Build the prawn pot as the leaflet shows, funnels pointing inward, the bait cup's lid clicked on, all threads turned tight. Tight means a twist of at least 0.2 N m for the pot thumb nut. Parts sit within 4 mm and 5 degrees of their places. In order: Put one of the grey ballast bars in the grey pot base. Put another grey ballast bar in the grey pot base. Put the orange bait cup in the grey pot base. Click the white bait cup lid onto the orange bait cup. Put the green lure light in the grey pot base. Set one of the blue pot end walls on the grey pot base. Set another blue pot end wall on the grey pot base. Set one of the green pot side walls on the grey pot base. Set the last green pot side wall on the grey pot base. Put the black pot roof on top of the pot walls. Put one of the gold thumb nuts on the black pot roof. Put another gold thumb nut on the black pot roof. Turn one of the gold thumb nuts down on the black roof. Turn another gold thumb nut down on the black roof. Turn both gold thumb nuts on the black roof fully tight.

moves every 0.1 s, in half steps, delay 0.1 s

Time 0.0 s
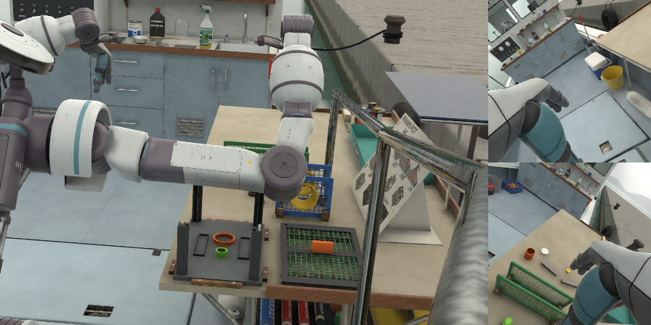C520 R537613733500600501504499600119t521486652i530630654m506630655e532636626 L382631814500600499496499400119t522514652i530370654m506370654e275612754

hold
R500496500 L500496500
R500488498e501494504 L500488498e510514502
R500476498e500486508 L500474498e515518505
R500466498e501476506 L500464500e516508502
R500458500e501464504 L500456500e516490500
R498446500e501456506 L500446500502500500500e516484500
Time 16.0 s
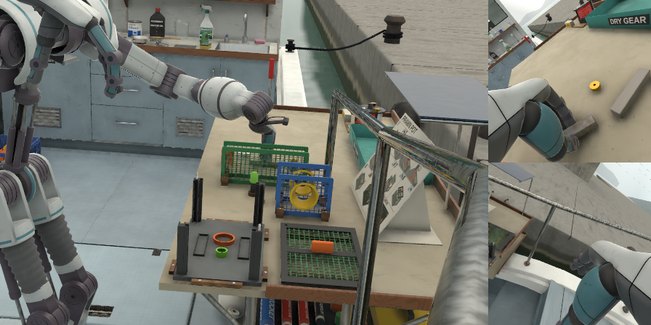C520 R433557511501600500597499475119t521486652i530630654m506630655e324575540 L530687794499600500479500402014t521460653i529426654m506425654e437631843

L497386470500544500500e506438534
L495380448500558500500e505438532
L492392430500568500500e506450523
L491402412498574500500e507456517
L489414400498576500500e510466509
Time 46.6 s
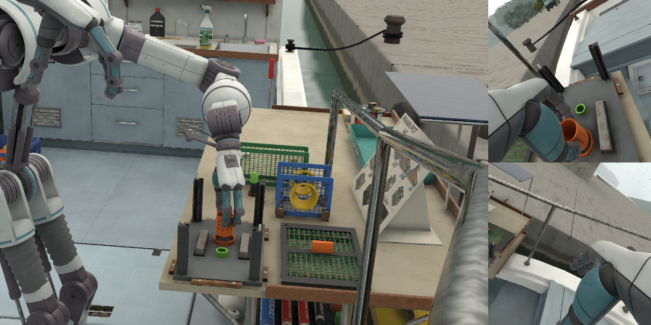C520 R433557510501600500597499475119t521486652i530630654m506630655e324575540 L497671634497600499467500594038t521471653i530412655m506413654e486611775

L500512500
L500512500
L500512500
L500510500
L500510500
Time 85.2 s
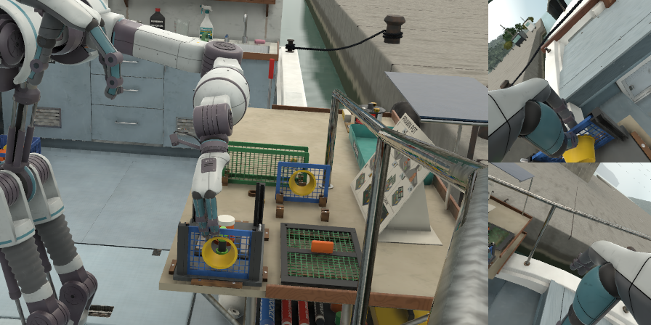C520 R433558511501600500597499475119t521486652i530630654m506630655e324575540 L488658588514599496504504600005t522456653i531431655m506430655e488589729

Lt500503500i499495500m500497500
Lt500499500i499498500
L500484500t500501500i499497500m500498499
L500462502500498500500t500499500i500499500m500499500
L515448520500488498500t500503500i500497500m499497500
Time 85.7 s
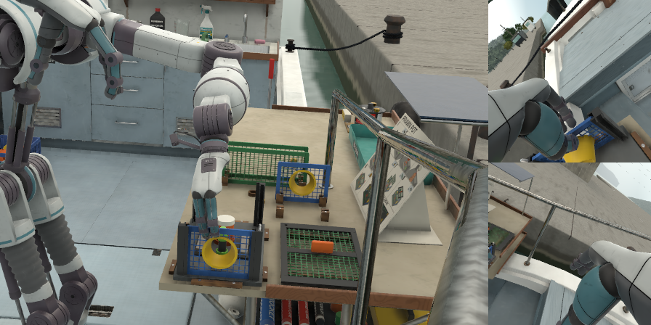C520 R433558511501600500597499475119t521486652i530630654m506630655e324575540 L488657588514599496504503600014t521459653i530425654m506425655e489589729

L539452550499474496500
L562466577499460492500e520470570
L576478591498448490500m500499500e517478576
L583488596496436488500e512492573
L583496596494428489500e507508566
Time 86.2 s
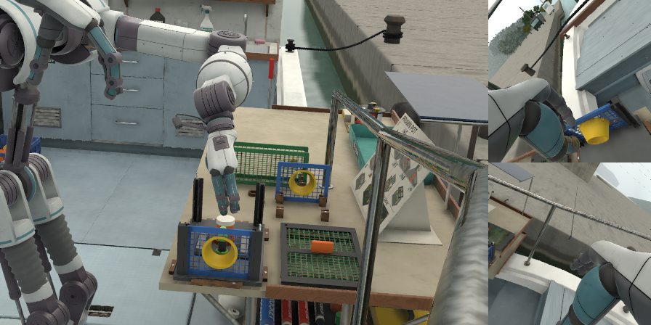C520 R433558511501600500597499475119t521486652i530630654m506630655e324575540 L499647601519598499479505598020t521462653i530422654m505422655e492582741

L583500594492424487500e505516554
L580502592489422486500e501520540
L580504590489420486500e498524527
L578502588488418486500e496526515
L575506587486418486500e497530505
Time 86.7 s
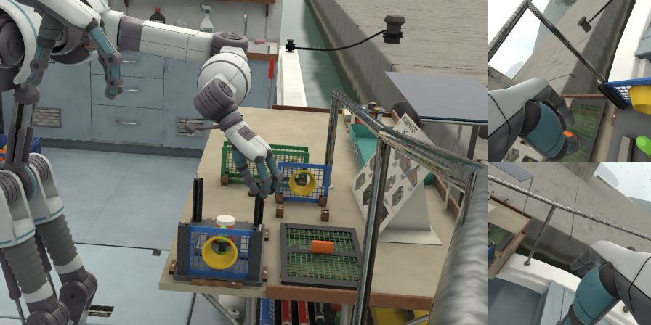C520 R433558511501600500597499475119t521486652i530630654m506630655e324575540 L517646622526596505430515570020t521462653i530422654m506422655e493586755

L573508585483418485500e496532501
L571506585481418485500e496534499
L569506586480420487500e493536497
L566508590478420488500e492538499
L564508593476420488500e490538502
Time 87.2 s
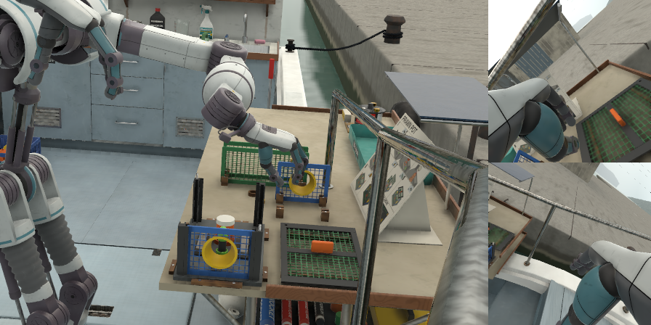C520 R433558511501600500597499475119t521486652i530630654m506630655e324575540 L538647646531595510405531499020t521462653i530422654m506422655e492594757

L561508597472422488500e491540508
L560508602470422489500e490542514
L555510608470424489500e490540524
L550508615468424489500e498504535
L539506623466428491500e509458555
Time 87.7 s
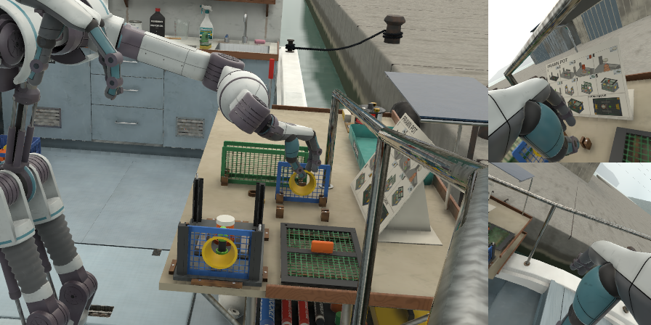C520 R433558511501600500597499475119t521486652i530630654m506630655e324575540 L551648668533594508427530439020t521462653i530422654m506422655e489604761

L528498629466432491500e512434571
L508498631468438493500e504442586
L491498629469446495500e496458598
L480498611475458498500e489472593
L475502583482470499500e488486575
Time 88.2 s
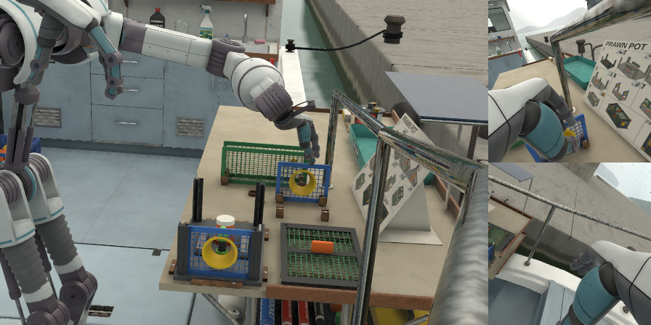C520 R433558511501600500597499475119t521486652i530630654m506630655e324575540 L558648702539592500480508402020t521462653i530422654m506422655e490593780

L482502548490482502500e491494544
L489504520496492503500e497498519
hold
hold
hold
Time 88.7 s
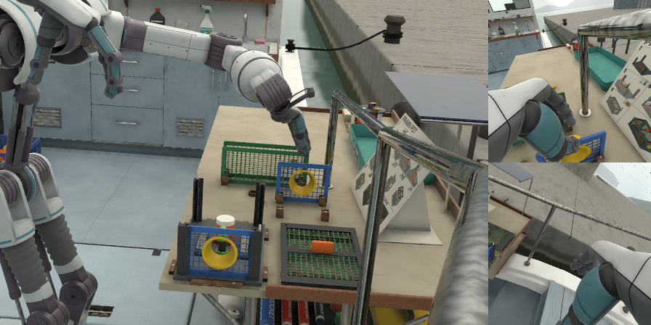C520 R433557511501600500597499475119t521486652i530630654m506630655e324575540 L554648714540591498495499400020t521462653i530422654m506422655e488591791

L502516502
L505530503
L504542501
L504536499t500499500i500501500m500502500
L502536500t500495500i500504500m500506500
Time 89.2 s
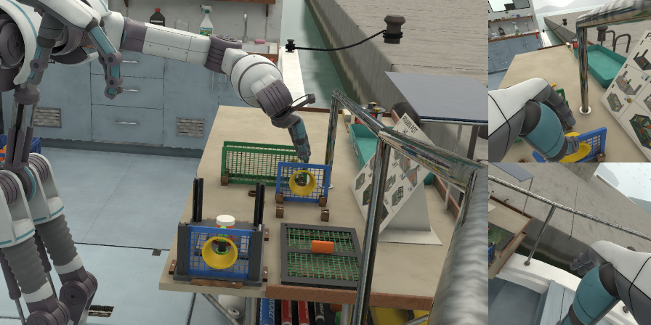C520 R433558511501600499597499475119t521486652i530630654m506630655e324575540 L555653714540592498495500400020t521462653i530422654m506422655e488594791

L500532500
L498520500i500505500m500506500
Lt500496500i500505500
Lt500499500i500501500m500501500
Lt500493498i500504498m500503498
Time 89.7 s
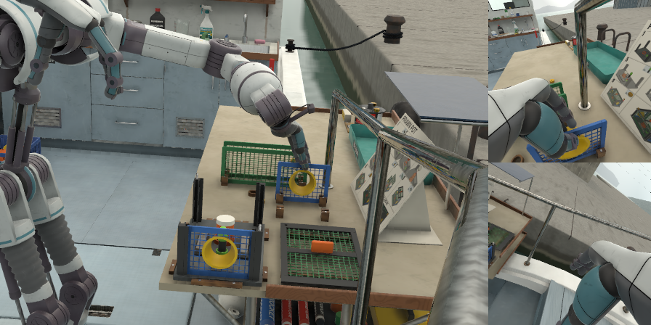C520 R433557511501600499597499475119t521486652i530630654m506630655e324575540 L555659714540592498495500400008t522457653i530428655m506429655e487597790

Lt500499500i500503500m500504500
Lt500497500m500505500
Lt500498500i499500500m501500500
Lt501488496i500504497m501501498
Lt502481493i500509496m501504497
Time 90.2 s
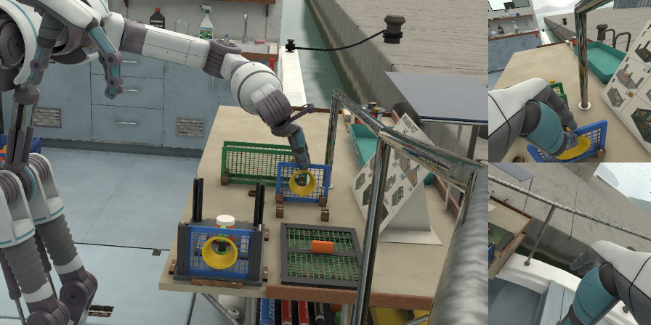C520 R433558511501600500597499475119t521486652i530630654m506630655e324575540 L555659714540592498495500400003t522455653i530431655m506432655e487597790

Lt502482493i500510496m500506497
Li499511496m500507497
L500500502
Le500492500
Lt502483494
hold
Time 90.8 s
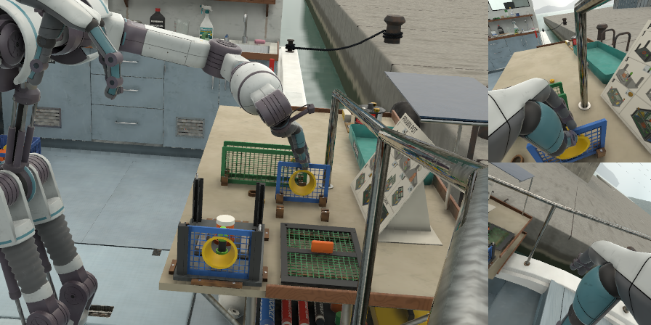C520 R433558511501600500597499475119t521486652i530630654m506630655e324575540 L555659714540592498495500400001t522452652i529431653m506431654e487597790

L500500500
L500486500
L500464500
L487444492500514500500
L464438478498536500500e497462541
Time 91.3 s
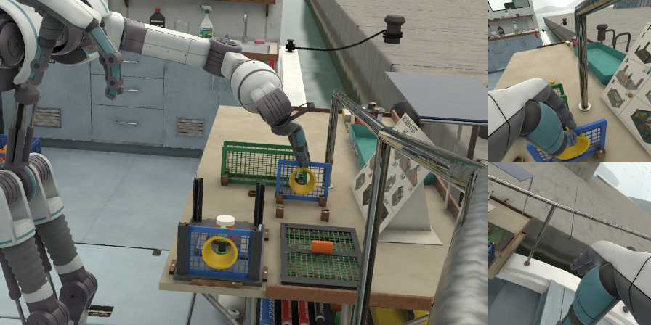C520 R433558511501600500597499475119t521486652i530630654m506630655e324575540 L555658714540592498495500400001t522452652i529431653m506431654e487595790

L446444468498560500500e490458562
L440452465498572500500e482458576
L442458467498580498500e473462584
L446462466496582499500e468466586
L452468469496582501500e464472587
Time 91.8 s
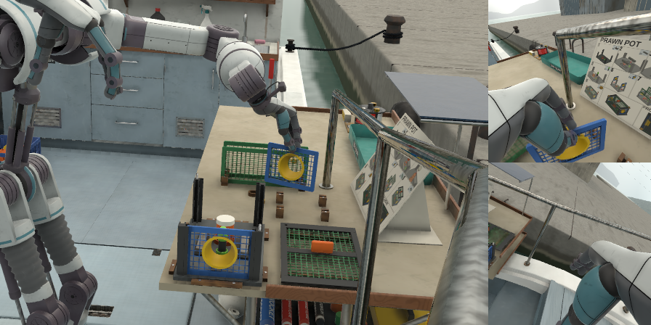C520 R433557511501600500597499475119t521486652i530630654m506630655e324575540 L543643706535591479449499414001t522452652i529431653m506431654e484586805

L456468469496582501500e460474586
L459470470496582499500e457478582
L459470470496582499500e456480576
L461472470496582499500e459484568
L462470468495582497500e464482555
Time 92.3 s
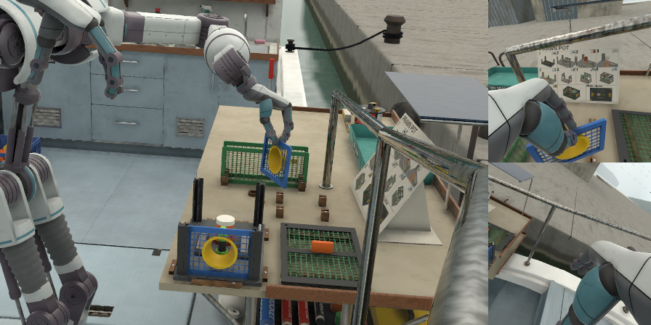C520 R433558511501600500597499475119t521486652i530630654m506630655e324575540 L531636697513591460406498467001t522452652i529431653m506431654e475579824

L464474465493582497500e472480541
L465476463494584499500
L467474463496580499500
L469474463495574497500e503468493
L469478463495570497500e513472482
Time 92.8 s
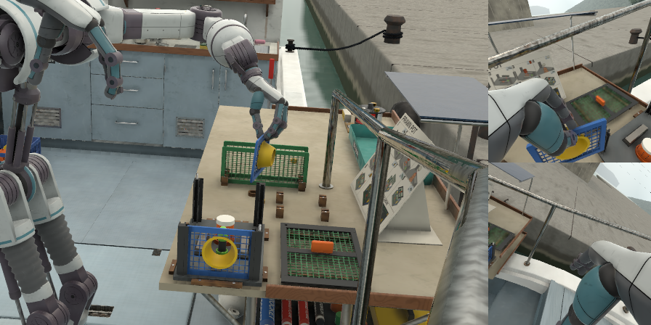C520 R433557511501600500597499475119t521486652i530630654m506630655e324575540 L521629689485590459406500535001t522452652i529431653m506431654e470574832

L471478460495568497500e520486472
L471484458496568499500
L467478451496572499500
L463478445495576497500
L455480435495580497500t501483494i500510497m500507497
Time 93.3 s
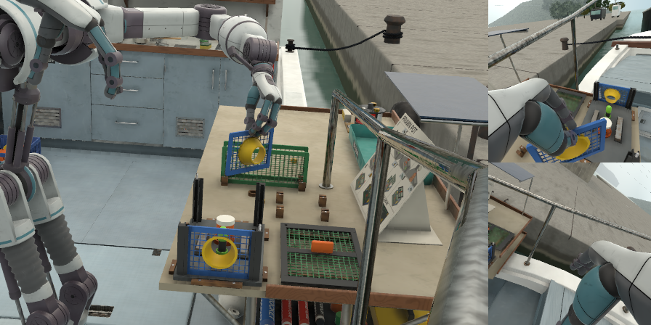C520 R433557511501600499597499475119t521486652i530630654m506630655e324575540 L512624679467590472442504582001t522452652i529431653m506431654e475573824

L452478429497580496500e553530392
L452484431497568496500e547520393
L460492440498552498500e534514409
L473498462500530500500
L489498484500514500500
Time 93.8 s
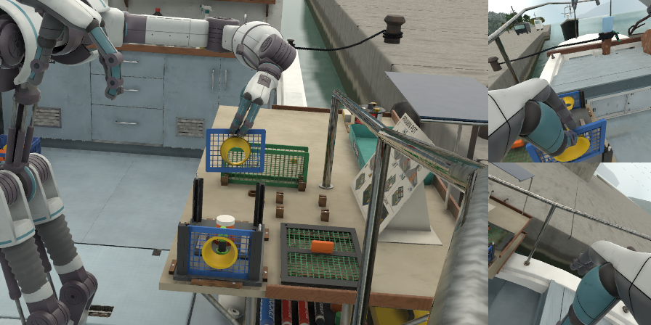C520 R433558510501600499597499475119t521486652i530630654m506630655e324575540 L500620665459591492499508600000t522452652i529431654m506432654e486579801

hold
hold
hold
L496502501498502498500
L492508501495504495500
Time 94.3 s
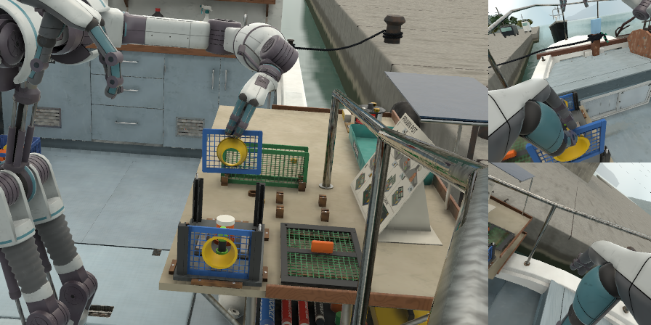C520 R433557511501600499597499475119t521486652i530630654m506630655e324575540 L499620663459591495505508600000t522452652i529431654m506432654e487580798

L492514501
L496518503
L500514502
hold
hold
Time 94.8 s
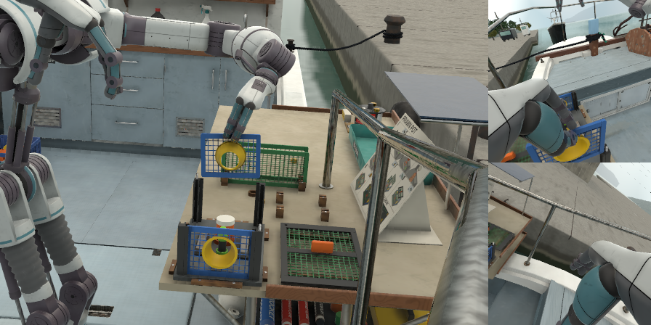C520 R433557511501600500597499475119t521486652i530630654m506630655e324575540 L498623663460592493507510599000t522452652i529431654m506432654e487582799

hold
hold
L500502498500502500500
hold
L500508500
L500512500
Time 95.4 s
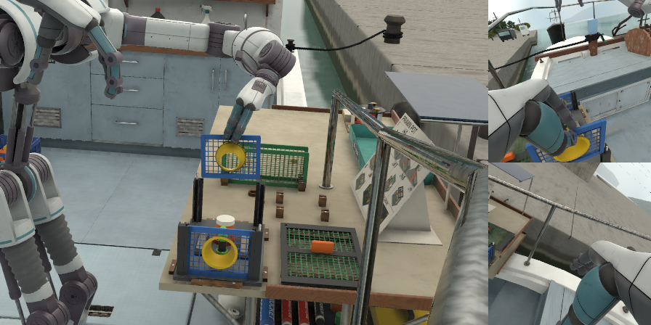C520 R433557511501600499597499475119t521486652i530630654m506630655e324575540 L498624663460592494508510599000t522452652i529431654m506432654e487583798

L496512501
L494506501
L498504500498500502500
L504506499499500506500
L510510498499500508500
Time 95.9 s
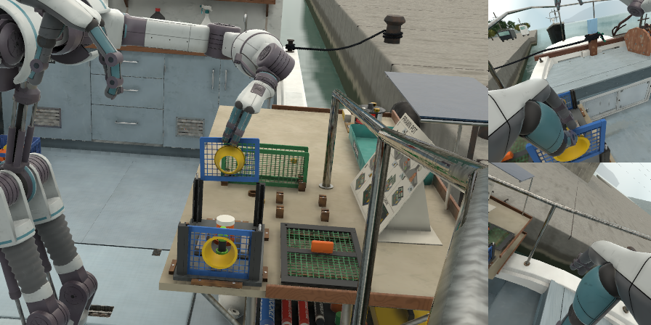C520 R433557511501600500597499475119t521486652i530630654m506630655e324575540 L497626663460591493508511599000t522452652i529431654m506432654e486584799

L512510498501500508500
hold
hold
hold
hold
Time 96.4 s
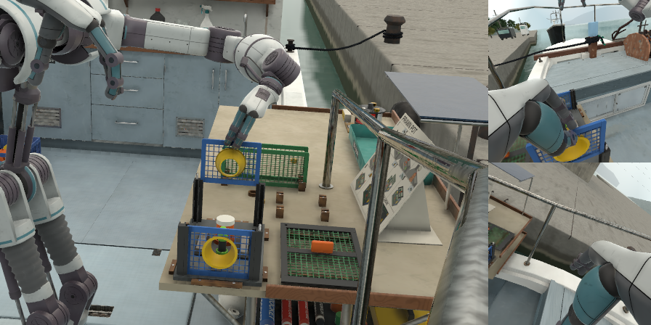C520 R433558511501600500597499475119t521486652i530630654m506630655e324575540 L499628663455589494507511599000t522452652i529431654m506432654e487586797

L500500502
hold
hold
L502500500
hold
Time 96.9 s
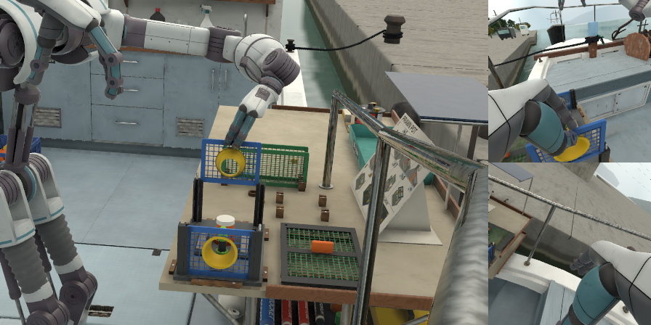C520 R433558511501600500597499475119t521486652i530630654m506630655e324575540 L499628663456589494507511599000t522452652i529431654m506432654e487586797

hold
hold
L500516500
L500534500e499510504
L500558502e496522503
L500568502e494530503
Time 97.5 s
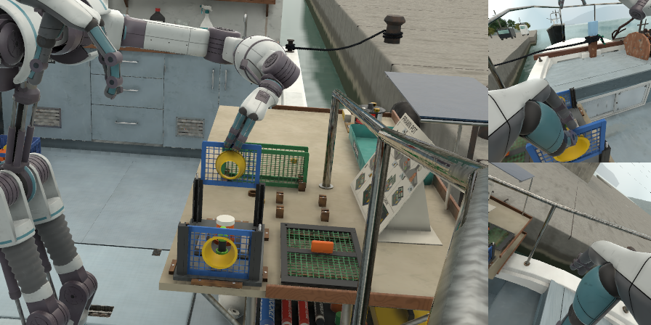C520 R433558511501600499597499475119t521486652i530630654m506630655e324575540 L499631663456589494507511599000t522452652i529431654m506432654e487588797

L500576500e494536499
L498580500e493538497
L500572500e493534497
L502558500500498498500e493528497
L500544500t500483493e496522499
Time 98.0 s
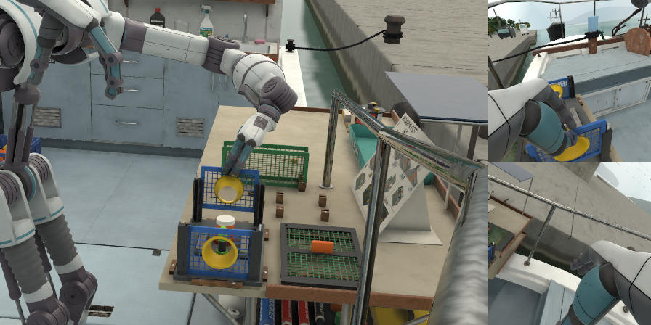C520 R433558511501600500597499475119t521486652i530630654m506630655e324575540 L499647663455589494507511599000t522452652i529431654m506432654e485596796

L498534500e498516498
L500524498e500512498
L500518498e499508496
L500510500e498504498
Le498500500
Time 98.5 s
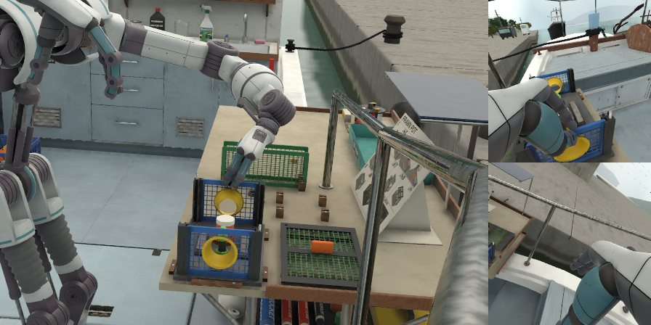C520 R433558511501600499597499475119t521486652i530630654m506630655e324575540 L499657663456590493506511599000t521452652i529431654m506432654e485600796

hold
hold
hold
L500500500
hold
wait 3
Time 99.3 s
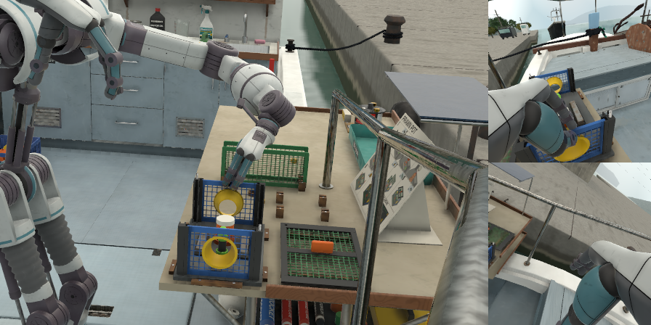C520 R433558511501600500597499475119t521486652i530630654m506630655e324575540 L499657663456590493506511599001t521452652i529431654m505432654e485600796

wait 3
Lt500488496i500507497m500505497
Lt500497499i500502499m500501499
Lt500501500i500499500m500499500
hold
Lt500501500i500499500m500499500
Li500499500m500499500
Lt500502500i500497500m500497500
Lm500498500
hold
Lt500501500m500498500
L500494500t500503500i500498500m500496500
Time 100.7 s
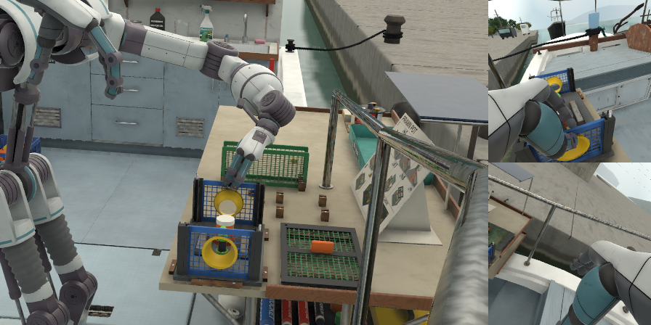C520 R433558511501600500597499475119t521486652i530630654m506630655e324575540 L499657663456590493506511599008t521456652i529426654m505428654e485600796

L500476500t500505501i500497500m500495500
L503456508t500504501m500497500
L509446531499500496500t500504501i501497501m500497501
L516450562501498494500e489464555
L525464591503498491500i500499500e480464574
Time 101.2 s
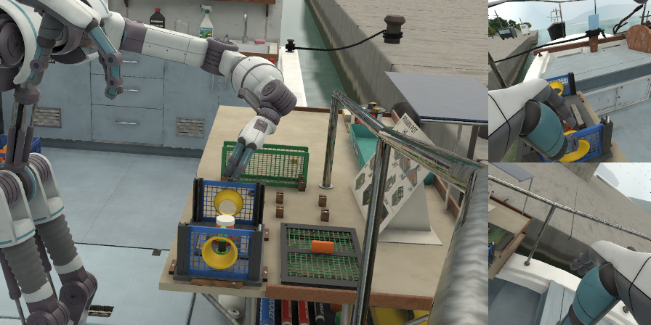C520 R433558510501600500597499475119t521486652i530630654m506630655e324575540 L500649666458590493507511599018t521461653i530423655m505422654e484597798

L532480608504498489500e473470580
L535494614506500487500e467478581
L537498613506500485500e463478579
L537502611506498485500e462480575
L537504611506498485500e459482572
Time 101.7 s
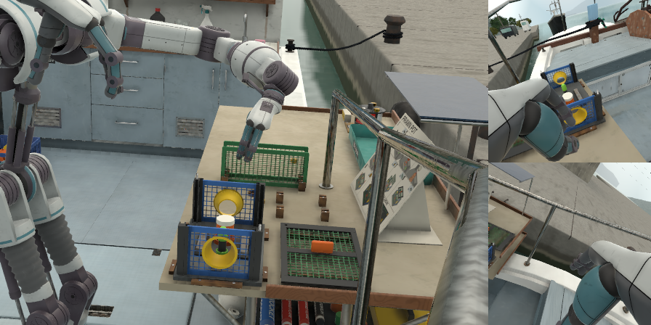C520 R433557511501600500597499475119t521486652i530630654m506630655e324575540 L508645691467594495506507600020t521462653i529422654m505422655e477590818

L539504611506500485500e458484566
L541504613506500485500e458484562
L541506613506498487500e459488558
L541506611504498489500e460490553
L544502606505500491500e463490547
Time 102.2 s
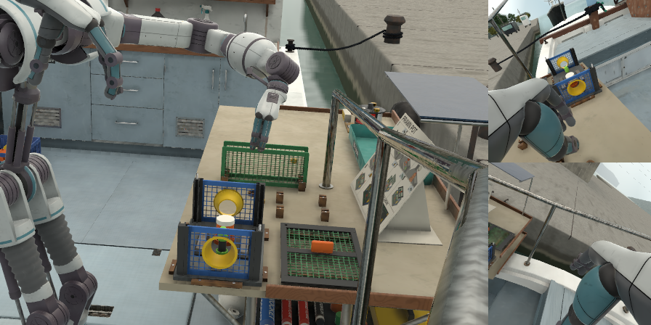C520 R433558511501600500597499475119t521486652i530630654m506630655e324575540 L518647719480598499505502600020t521462653i529422654m505422655e466586835

L543500600503500493500e469490536
L534504580
L524502557
L513506528
hold
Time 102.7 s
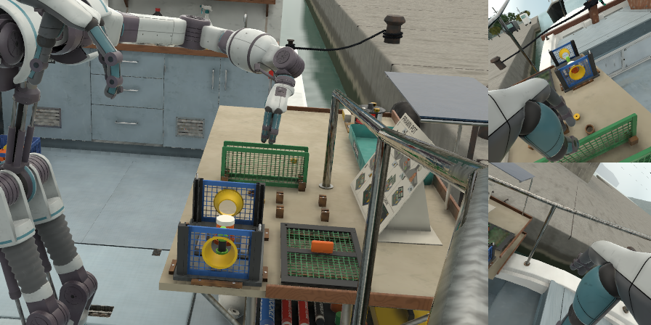C520 R433557511501600500597499475119t521486652i530630654m506630655e324575540 L527648742484599500505501600020t521462653i529422654m505422655e459584843

hold
hold
hold
hold
hold
L498500500
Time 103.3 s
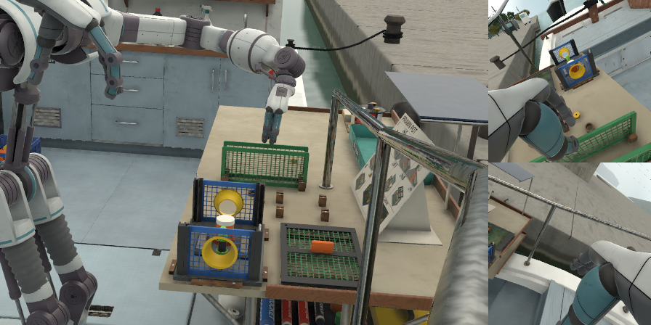C520 R433558511501600500597499475119t521486652i530630654m506630655e324575540 L528648742484599500505500600020t521462653i529422654m505422655e459585843

hold
hold
L500502498
L495514497
L491528497
L491538497
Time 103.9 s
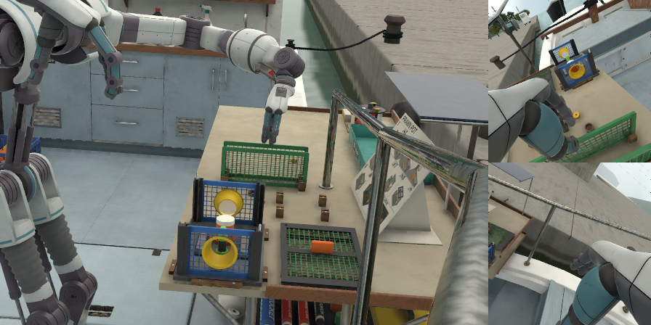C520 R433557511501600500597499475119t521486652i530630654m506630655e324575540 L527649742484599500505500600020t521462653i529422654m505422655e459585843

L496538499t500497500i500501500m501503500
L500536498t500494500i500504500m501506500
L500532500
L500522500t500495500i500505500m500505499
Lt500497500i500505500
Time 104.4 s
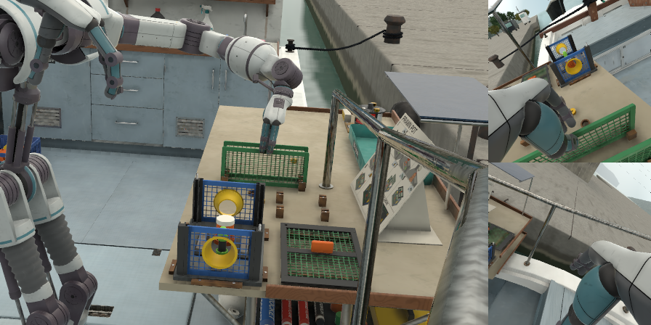C520 R433558511501600500597499475119t521486652i530630654m506630655e324575540 L526658742484599500505500600011t521458653i529425654m506427655e458588843

Lt501495498i500503499m500502499
Lt500499500i500501500m500501500
Lt500499500i500503500m500504500
Lt500499500i500501500m499500500
Lt501490497i500505498m500502499
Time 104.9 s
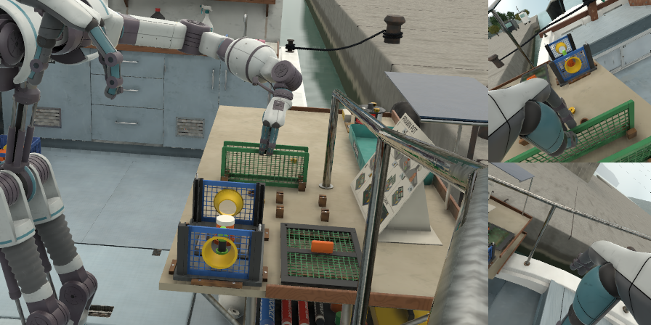C520 R433558511501600500597499475119t521486652i530630654m506630655e324575540 L526659742484599500505500600005t521455653i529429655m506430654e458589843

Lt502482493i500509496m500503497
Lt502481492i500511495m501505497
Lt502482493i500512495m500507497
hold
hold
